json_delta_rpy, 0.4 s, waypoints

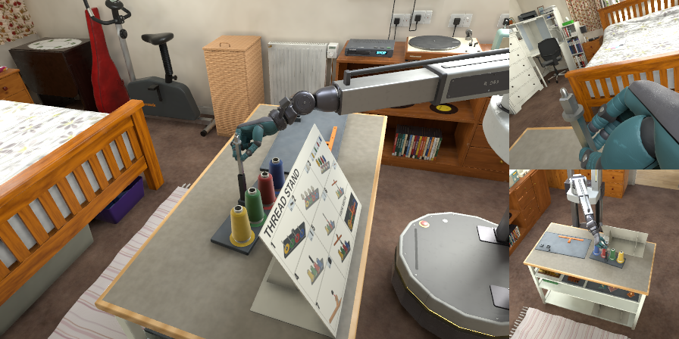R 833 515 198, 11 82 -56, 99 -9 6, 5, tips 14 37 121, 24 58 122, 6 57 123, -8 29 64, -17 31 56. Base. Camera 496 1202 703, 32 -74 -59, -94 -34 -8

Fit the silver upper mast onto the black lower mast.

{"arm": {"position": {"x": 0.3, "y": 0.5, "z": -5.0}, "grip": 0.00, "thumb": {"thumb_x": -0.5, "thumb_y": 15.4, "thumb_z": -6.8}, "index": {"index_x": -1.7, "index_y": -6.1, "index_z": -1.5}, "middle": {"middle_x": -0.6, "middle_y": -11.9, "middle_z": -6.0}, "ring": {"ring_x": -0.3, "ring_y": 0.2, "ring_z": -1.1}, "little": {"little_x": 0.1, "little_y": 0.0, "little_z": 0.3}}, "base": {"forward": 0.2, "left": 0.0, "turn_left": 0.0}}
